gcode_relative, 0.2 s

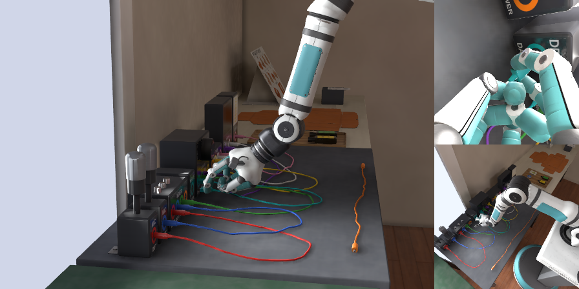R 723 110 33, 73 -1 -69, 19 -96 22, 27, tips 0 19 119, 22 -8 146, 14 19 146, 17 -13 98, 23 8 76. Base. Camera 407 1730 519, 18 -96 -21, -98 -19 0

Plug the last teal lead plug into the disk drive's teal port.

G91 G1 X1.1 Y-0.1 Z0.0 A0.0 B0.0 C0.0 S28.0
